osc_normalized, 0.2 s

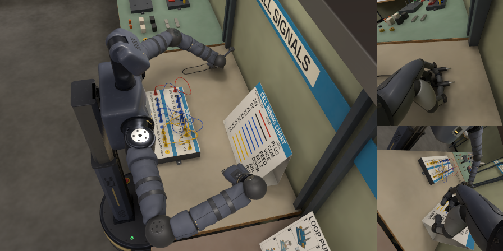R 387 -391 291, 24 12 -96, -40 92 1, 13, tips 18 27 107, 18 67 107, 7 43 74, -10 40 66, -22 39 60. L 607 555 -4, 41 19 -89, 42 -91 0, 1, tips 18 -34 106, 22 -56 107, 7 -44 72, -10 -40 64, -21 -40 58. Base. Camera 96 -918 1385, 13 60 -79, 98 -20 1

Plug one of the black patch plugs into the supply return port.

[0.000, 0.000, 0.000, 0.000, 0.000, 0.000, 0.72, 0.000, 0.000, 0.000, 0.000, 0.000, 0.000, 0.000, 0.000, 0.000, 0.000, 0.000, 0.000, 0.000, 0.000, 0.000, 0.000, 0.000, 0.000, 0.000, 0.000, 0.000, 1.00, 0.004, -0.020, -0.013, 0.007, 0.014, -0.013, 0.000, 0.000, -0.012, 0.000, 0.000, -0.011, 0.000, 0.000, -0.010, 0.000, 0.000, 0.000]
